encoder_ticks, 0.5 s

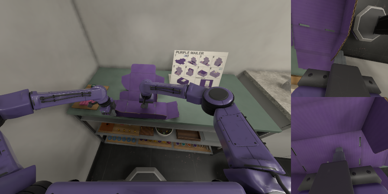R joints 94 10 70 72 -58 -85 88, 555 -6 865, 5 -1 -100, -5 -100 0, 0. L joints 117 51 47 109 -54 -70 -28, 471 215 887, -1 -14 -99, -100 7 1, 0. Torso joints 742. Base. Head 0 49. Camera 126 0 1456, 66 0 -75, 0 -100 0
3115,2159,2843,2866,1387,1081,3050,0,3384,2627,2578,3293,1433,1253,1729,0,742,0,0,2048,2048,2602

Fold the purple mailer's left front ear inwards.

3104,2155,2839,2860,1379,1090,3046,0,3305,2491,2643,3163,1482,1274,1725,0,743,0,0,2048,2049,2602
